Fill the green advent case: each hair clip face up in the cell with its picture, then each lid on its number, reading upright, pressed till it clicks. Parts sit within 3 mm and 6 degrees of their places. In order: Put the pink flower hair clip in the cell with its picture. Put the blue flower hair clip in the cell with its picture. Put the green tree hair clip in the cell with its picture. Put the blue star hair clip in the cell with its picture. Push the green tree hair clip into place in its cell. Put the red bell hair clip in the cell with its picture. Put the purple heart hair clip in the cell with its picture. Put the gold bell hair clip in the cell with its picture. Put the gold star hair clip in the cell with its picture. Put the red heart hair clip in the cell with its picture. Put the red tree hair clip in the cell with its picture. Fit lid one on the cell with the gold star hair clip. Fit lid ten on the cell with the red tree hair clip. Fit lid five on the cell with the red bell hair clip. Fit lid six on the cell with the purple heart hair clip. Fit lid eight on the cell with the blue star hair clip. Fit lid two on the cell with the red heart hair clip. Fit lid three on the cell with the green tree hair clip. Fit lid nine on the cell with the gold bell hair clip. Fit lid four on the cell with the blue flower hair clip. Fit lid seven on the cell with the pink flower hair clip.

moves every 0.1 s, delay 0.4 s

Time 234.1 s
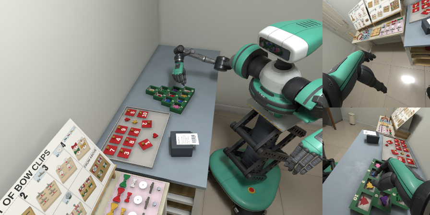C540 R536700548535592482457498410004t515533624i515561625m506544574r490540566l479539560e604687587 L617652359501600500591500542096t515512623i521394624m504394625r487393622l472396602e719629378

hold
hold
R497500497500501500500t500494501i500505500
R492501493501503501500e500495505
R485502488501506502500e501488511
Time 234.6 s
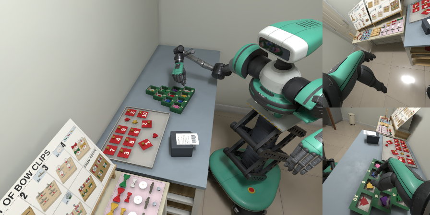C540 R536700548535592482457499410004t515533624i515561625m506544574r490540566l479539560e600696578 L617652359500600500591500542096t515512623i521394624m504394625r487393622l472396602e719629378

R478503483502508503500t500498500e499484514
R470503476502512504500e492487508
R464504471503514505500
R460504467503516505500
R458505466504516505500e479500488
R458505466504516506500
